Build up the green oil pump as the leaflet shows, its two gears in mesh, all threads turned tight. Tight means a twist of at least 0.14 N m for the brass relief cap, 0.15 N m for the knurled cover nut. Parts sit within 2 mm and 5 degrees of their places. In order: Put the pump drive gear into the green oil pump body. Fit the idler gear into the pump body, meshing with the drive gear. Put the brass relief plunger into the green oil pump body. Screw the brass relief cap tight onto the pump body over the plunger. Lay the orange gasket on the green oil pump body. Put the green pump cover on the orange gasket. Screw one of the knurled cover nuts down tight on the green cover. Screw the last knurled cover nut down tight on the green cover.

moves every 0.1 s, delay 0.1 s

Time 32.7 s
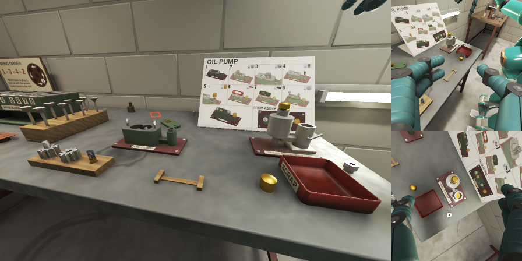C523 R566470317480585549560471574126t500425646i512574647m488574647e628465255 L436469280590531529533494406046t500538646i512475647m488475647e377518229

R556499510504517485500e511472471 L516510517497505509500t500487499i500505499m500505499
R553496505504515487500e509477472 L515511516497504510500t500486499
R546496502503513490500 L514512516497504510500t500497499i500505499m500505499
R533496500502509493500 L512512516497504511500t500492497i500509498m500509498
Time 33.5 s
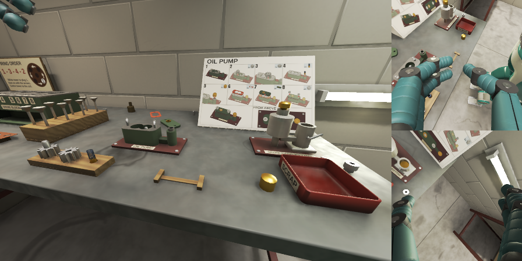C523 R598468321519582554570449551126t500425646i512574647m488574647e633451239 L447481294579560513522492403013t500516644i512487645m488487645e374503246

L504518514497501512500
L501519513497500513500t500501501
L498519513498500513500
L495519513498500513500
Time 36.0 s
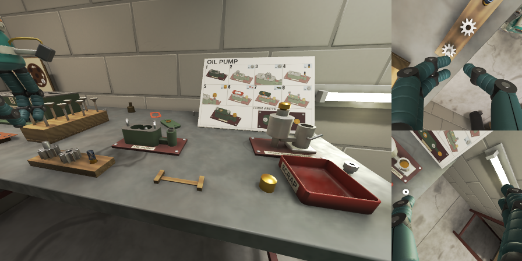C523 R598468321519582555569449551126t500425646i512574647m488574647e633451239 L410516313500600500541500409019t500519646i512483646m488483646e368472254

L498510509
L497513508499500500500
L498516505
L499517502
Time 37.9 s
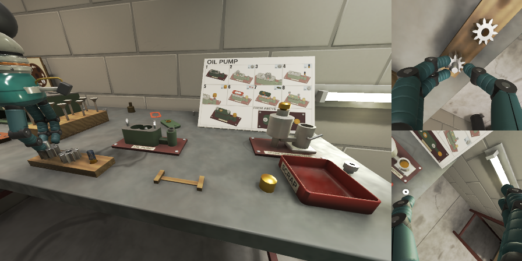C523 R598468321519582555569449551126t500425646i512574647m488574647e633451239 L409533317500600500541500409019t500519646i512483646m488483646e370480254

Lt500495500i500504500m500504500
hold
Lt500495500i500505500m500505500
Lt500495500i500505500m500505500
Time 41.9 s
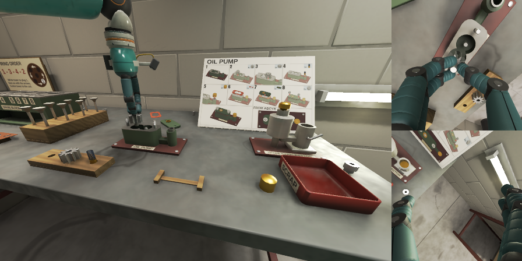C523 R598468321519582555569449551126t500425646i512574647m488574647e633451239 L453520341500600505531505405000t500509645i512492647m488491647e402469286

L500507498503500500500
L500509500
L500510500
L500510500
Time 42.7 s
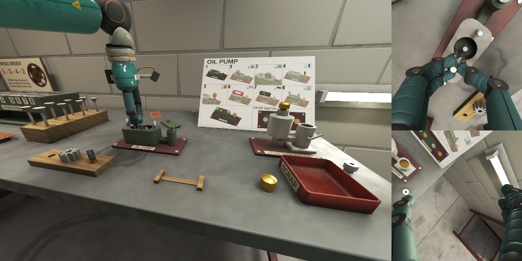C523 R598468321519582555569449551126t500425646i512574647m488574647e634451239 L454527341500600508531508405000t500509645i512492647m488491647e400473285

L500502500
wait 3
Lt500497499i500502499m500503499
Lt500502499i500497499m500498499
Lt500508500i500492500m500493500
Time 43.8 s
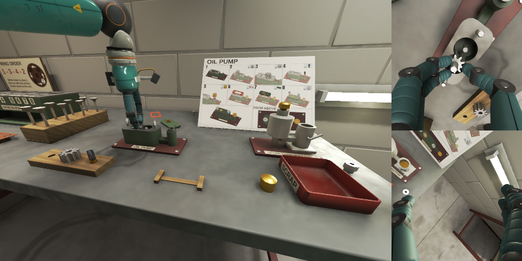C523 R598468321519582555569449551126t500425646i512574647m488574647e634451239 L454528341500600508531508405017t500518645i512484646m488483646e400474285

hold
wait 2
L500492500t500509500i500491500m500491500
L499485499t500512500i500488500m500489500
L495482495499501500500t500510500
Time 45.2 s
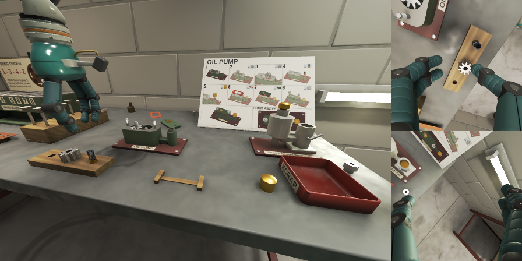C523 R598468321519582555569449551126t500425646i512574647m488574647e634451239 L430521319500600502513502401043t500531645i512470646m488471646e379467268

L486511487498503500500
L494508494
R500500500 L498503498500501500500
hold
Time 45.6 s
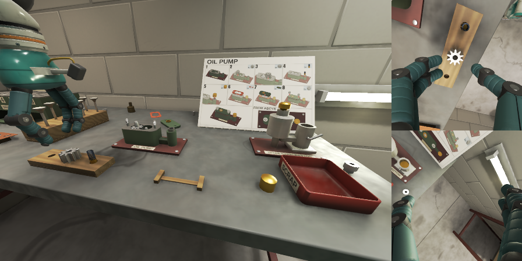C523 R598468321519582555569449551126t500425646i512574647m488574647e634451239 L425524313500600500509500400043t500531645i512470646m488471646e373466261

hold
L500503501
L500507501
L500510501
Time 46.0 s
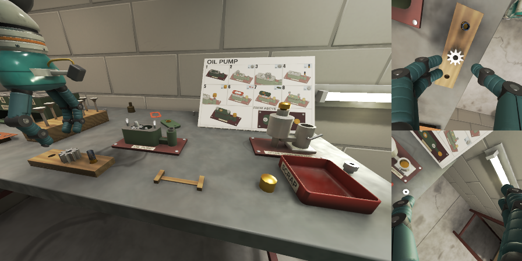C523 R598468321519582555569449551126t500425646i512574647m488574647e634451239 L425525314500600500508500400043t500531645i512470646m488471646e373467261

L500512501499499500500
L500514500
L500514500
L500513500
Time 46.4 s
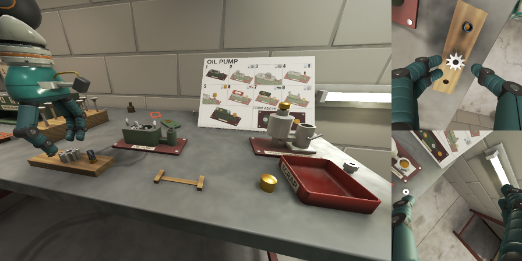C523 R598468321519582555569449551126t500425646i512574647m488574647e633451239 L425531314500600499509499400043t500531645i512470646m488471646e373469261

L500513500
L499510500
L500507500
L500504500
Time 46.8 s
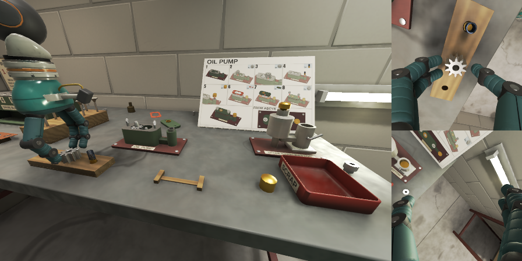C523 R598468321519582555569449551126t500425646i512574647m488574647e634451239 L425536314500600499509499400043t500531645i512470646m488471646e373472261

hold
hold
Lt500496500i500504500m500504500
Lt500495500i500505500m500505500
Lt500495500
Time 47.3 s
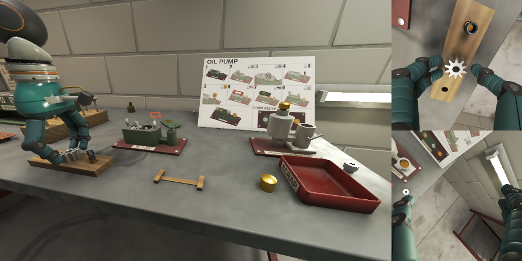C523 R598468321519582555569449551126t500425646i512574647m488574647e634451239 L425536314500600499509499400040t500529645i512472646m488473646e373472261

Lt500495500i500504500m500505500
Lt500495500i500504500m500505500
Lt500495500i500504500
Lt500495500i500504500m500505500
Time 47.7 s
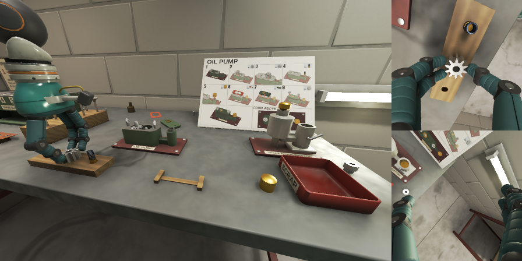C523 R598468321519582555569449551126t500425646i512574647m488574647e634451239 L425536314500600499509499400029t500523645i512477646m488478647e373472261

Lt500499500i500500501m500501500
Lt500495498i500503499m500504499
Lt500490496i500508497m500507497
Lt500487495i500510496m500510496
Lm500509497
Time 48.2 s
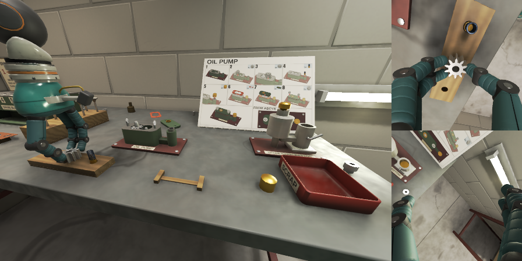C523 R598468321519582555569449551126t500425646i512574647m488574647e634451239 L425536314500600499509499400025t500521645i512479646m488480646e373472261

Lt500488496m500509498
Li500509498
Lt500492498i500506499m500505499
hold
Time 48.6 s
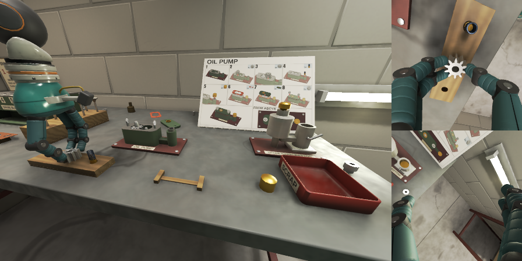C523 R598468321519582555569449551126t500425646i512574647m488574647e634451239 L425536314500600499509499400023t500520645i512479646m488481646e373472261

Lm500506498
hold
hold
L500496500
L502489501500501500500
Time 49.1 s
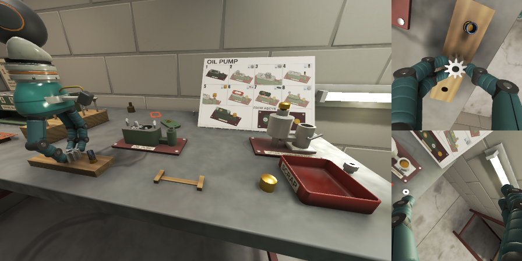C523 R598468321519582555569449551126t500425646i512574647m488574647e634451239 L425536314500600499509499400024t500520645i512479646m488481646e373472261

L509478507500504500500
L519469514500507500500
L531466523500512500500t500490497i500507498m500507498
L540470529500516500500t500489496i500508498m500508498
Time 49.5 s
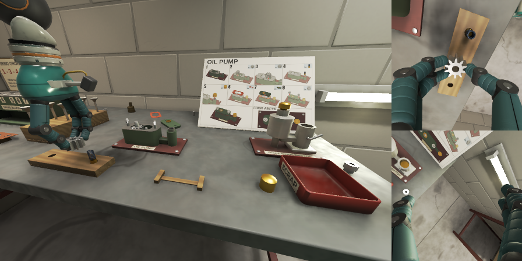C523 R598468321519581555569449551126t500425646i512574647m488574647e634451239 L429528317500600499503499400024t500520645i512479646m488481646e376470265

L544480532501517500500t500488495i500509497m500509497
L545490533501517500500
L543496531500517500500t500489496
L539499528500516501500
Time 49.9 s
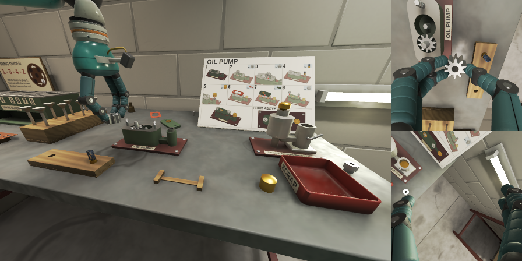C523 R598468321519582555569449551126t500425646i512574647m488574647e633451239 L447519330500600500478500402023t500519645i512479646m488480646e393469280

L528503521501511500500
L517507512501507500500
L507513505
L502516501
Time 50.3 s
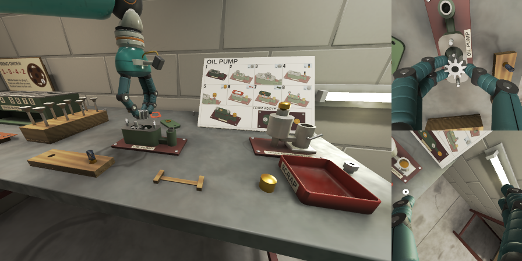C523 R598468321519582555569449551126t500425646i512574647m488574647e633451239 L460520339500600500461499408023t500520645i512479646m488480646e407470288

L499512500
hold
hold
hold
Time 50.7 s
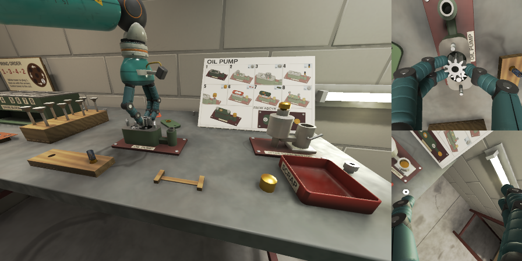C523 R598468321519582555569449551126t500425646i512574647m488574647e634451239 L461525340500600500461500408023t500520645i512479646m488480646e408472288

L500500499501500499500
L499500499
L499502499501499499500
L500505499
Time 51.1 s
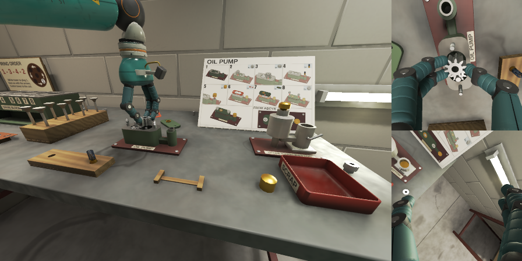C523 R598468321519582555569449551126t500425646i512574647m488574647e634451239 L460525340501600501461501408023t500520645i512479646m488480646e407472288

L500508499500500499500
L500508500
L500507500
L500505500
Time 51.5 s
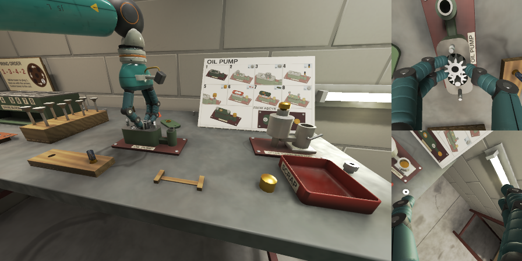C523 R598468321519582555569449551126t500425646i512574647m488574647e634451239 L460528340502600501461502408023t500520645i512479646m488480646e406474287

hold
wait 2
Lt500495499i500505499m500505499
Lt500499500i500501500m500501500
Lt500501500i500498500m500498500
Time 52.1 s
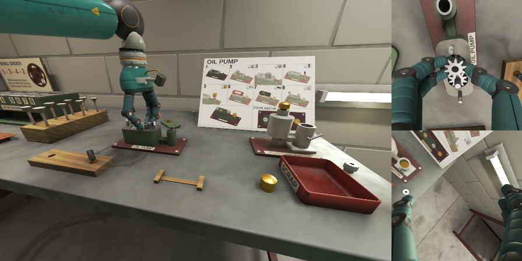C523 R598468321519582555569449551126t500425646i512574647m488574647e634451239 L460529340502600501461502408023t500520645i512479646m488480646e406474287

Lt500502500i500497500m500497500
Lt500503500i500497500m500496500
hold
Lt500503500
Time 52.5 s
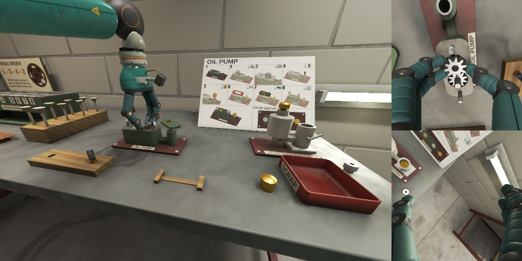C523 R598468321519582555569449551126t500425646i512574647m488574647e633451239 L460529340502600501461502408029t500522645i512475647m488477647e406474287

hold
Lt500502500m500499500
hold
Lt500501500
Lt500501500
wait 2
L500491500t500495500i500505500m500505500
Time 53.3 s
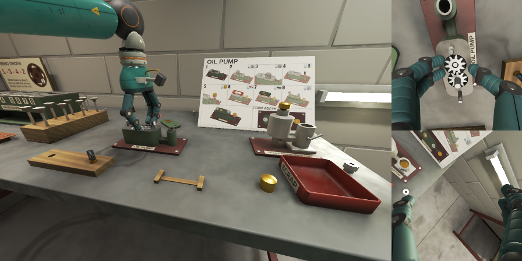C523 R598468321519582555569449551126t500425646i512574647m488574647e634451239 L460529340502600501461502408035t500526645i512475647m488475647e406474287

L499482499
L495478493500499500500t500495500i500505500m500505500
L489480484500497500500t500499500i500501500m500501500
L478487470499494501500t500496499i500504499m500504499
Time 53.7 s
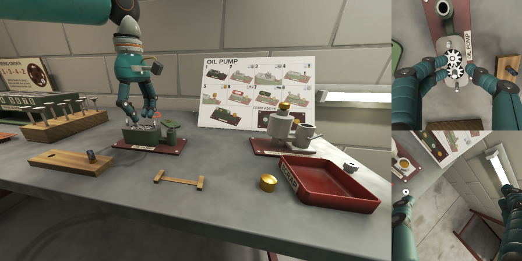C523 R598468321519582555569449551126t500425646i512574647m488574647e633451239 L459521337502600502462502407025t500521645i512480647m488480647e404471287

L468496458499491501500t500497500i500503500m500503500
L465501452499490500500t500496499i500503499m500503499
L466502454499491500500t500500501i500501500m500501500
L474508464499493501500
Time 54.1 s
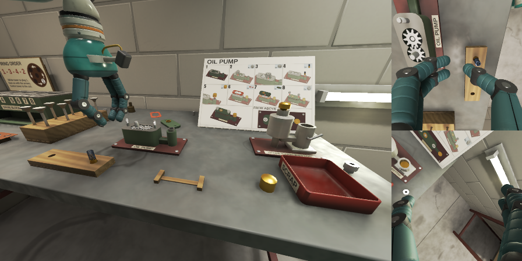C523 R598468321519582555569449551126t500425646i512574647m488574647e634451239 L445519319501600501474501403018t500518645i512482646m488483646e388469277

L484513477499496501500
L493510489499498500500
hold
hold
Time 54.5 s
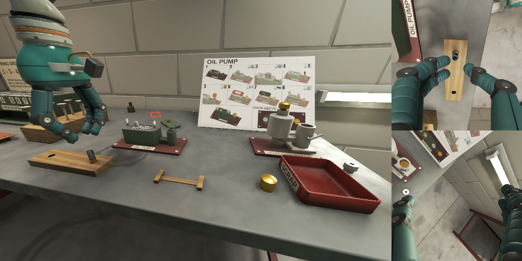C523 R598468321519582555569449551126t500425646i512574647m488574647e634451239 L439523311500600501480501402020t500519646i512482646m488482646e378469268

hold
L499503501499500500500
L499505501
L500509500
L501511500
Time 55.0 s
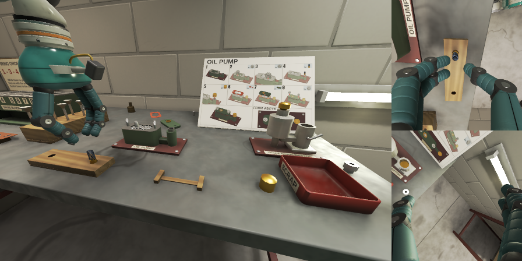C523 R598468321519582555569449551126t500425646i512574647m488574647e633451239 L439524311500600500480500402020t500519646i512482646m488482646e379470268

L501512500499500500500
L500512500
L500513500
L500512500
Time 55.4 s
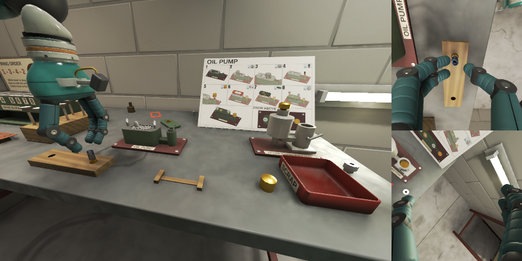C523 R598468321519582555569449551126t500425646i512574647m488574647e633451239 L439529311500600499480499402020t500519646i512482646m488482646e379472268

L500510500
L500507500
L500504500
hold
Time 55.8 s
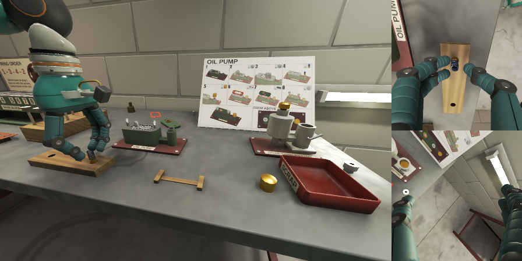C523 R598468321519582555569449551126t500425646i512574647m488574647e634451239 L439534311500600499480499402020t500519646i512482646m488482646e379474268

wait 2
Lt500494499i500504500m500504500
hold
Lt500494500i500504500m500504500
Lt500495500i500504500m500504500
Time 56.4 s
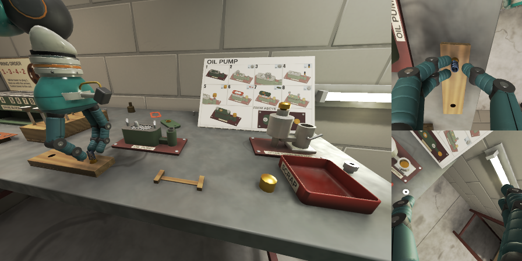C523 R598468321519582555569449551126t500425646i512574647m488574647e633451239 L439534311500600499480499402013t500515645i512485646m488485646e379475268

Lt500496500i500504500m500504500
Lt500495500i500504500m500504500
Lt500495500i500505500m500505500
Lt500501500i500505500m500499500
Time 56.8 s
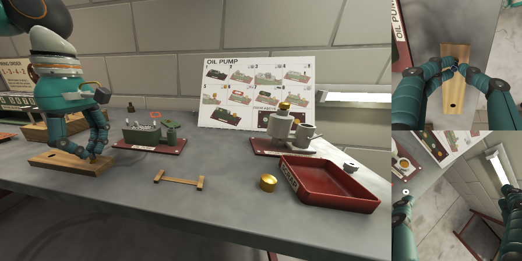C523 R598468321519582555569449551126t500425646i512574647m488574647e634451239 L439534311500600499480499402004t500510646i512489646m488489647e379475268

Lt500498499i500501499m500502499
Lt500494497i500502498m500504498
Lt500494498i500500499m500504499
Li500501499
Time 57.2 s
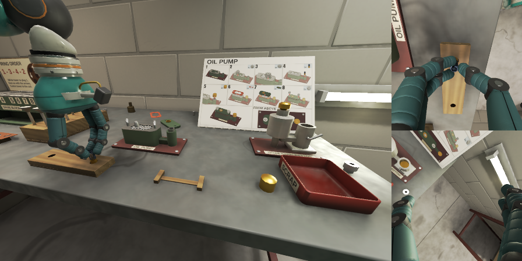C523 R598468321519582555569449551126t500425646i512574647m488574647e633451239 L439534311500600499480499402002t500509646i512491646m488489647e379474268

Lt500497499
Li500503499
Lm500504498
L500499500
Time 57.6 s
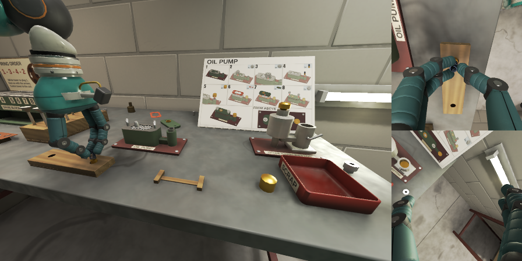C523 R598468321519582555569449551126t500425646i512574647m488574647e634451239 L439534311500600499480499402002t500508645i512490646m488489647e379475268

L500498500t500496498
L500495501
L500491501
L504483503
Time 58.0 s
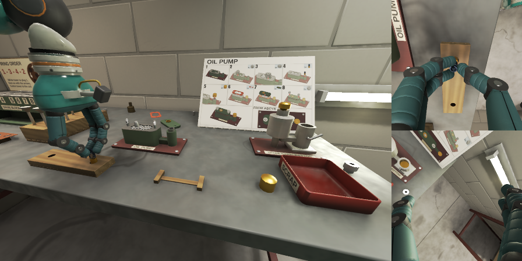C523 R598468321519582555569449551126t500425646i512574647m488574647e634451239 L439533311500600499480499402002t500508645i512491646m488489646e379474268

L511473507
L522466514m500505498
L535463521
L542465525501500500500
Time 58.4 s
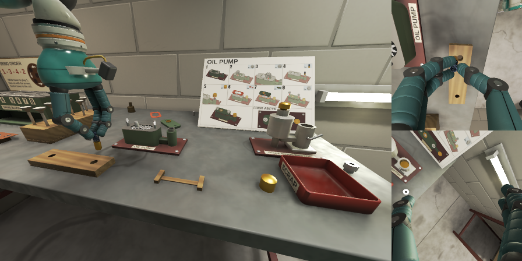C523 R598468321519581555569449551126t500425646i512574647m488574647e634451239 L444522314500600499480499402002t500508645i512491646m488489646e383470273

L546470528
L546480528
L546493528501500501500t500495498
L542506526
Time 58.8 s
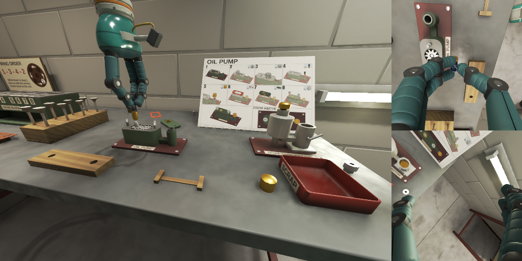C523 R598468321519581555569449551126t500425646i512574647m488574647e633451239 L464510326500600499480499402001t500508645i512491646m488489646e403466287

L536519522
L524523515
L512519507
L504512503
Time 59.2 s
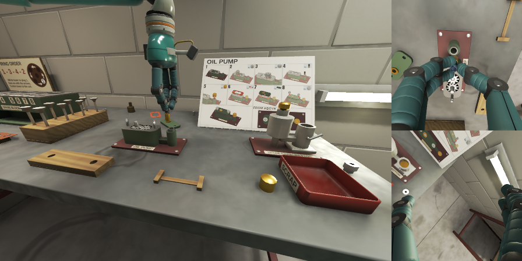C523 R598468321519582555569449551126t500425646i512574647m488574647e633451239 L479516335499600499480499402001t500508645i512491646m488489646e420468293

hold
hold
hold
L499500498504500499500
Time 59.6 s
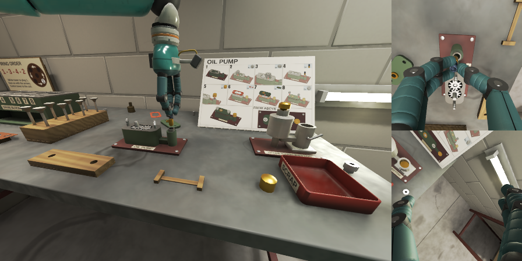C523 R598468321519582555569449551126t500425646i512574647m488574647e634451239 L480519336500600500480500402001t500508645i512491646m488489646e421469293

L499501497507500498500
L499502496508500497500
L499504496508500497500
L499506498
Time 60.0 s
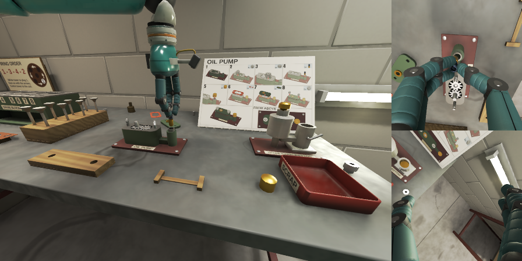C523 R598468321519582555569449551126t500425646i512574647m488574647e633451239 L480519335502600508480509402001t500508645i512491646m488489646e416470292

L499507499
L500506500
L500505500
hold
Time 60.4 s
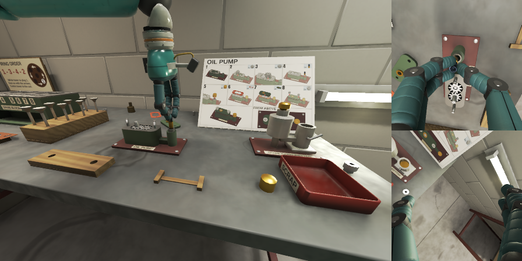C523 R598468321519581555569449551126t500425646i512574647m488574647e634451239 L480521335503599513481513403000t500508645i512491646m488490646e414472291

L500504500
hold
hold
L500500500
L500498500
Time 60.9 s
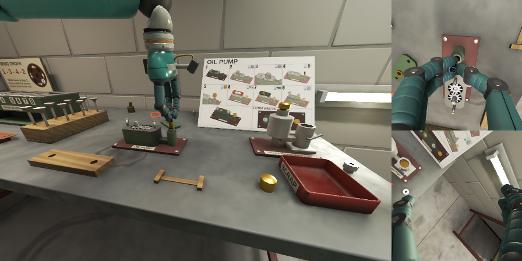C523 R598468321519582555569449551126t500425646i512574647m488574647e633451239 L480522335503599513481513403000t500507645i512491646m488490646e414472291

L500496501
L500494500
L500495500
hold
